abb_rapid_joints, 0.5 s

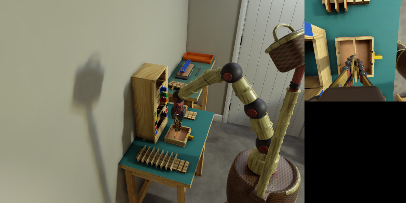R joints -2 28 4 103 -3 44 78, 619 7 77, 1 -4 -100, -96 -28 0, 5. Torso joints 70. Base. Camera -131 1192 1268, 53 -64 -56, -78 -62 -3
MoveAbsJ [-1.7,28.4,4.3,102.8,-3.3,43.8,77.8], vmax, fine, tool0;
g_MoveTo 4.9;
Set_torso [70.1];
Set_base [0.0,0.0,0.0];

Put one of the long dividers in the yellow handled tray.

MoveAbsJ [-1.6,29.1,4.9,102.8,-3.3,42.7,77.8], vmax, fine, tool0;
g_MoveTo 0.0;
Set_base [-0.2,0.1,0.0];
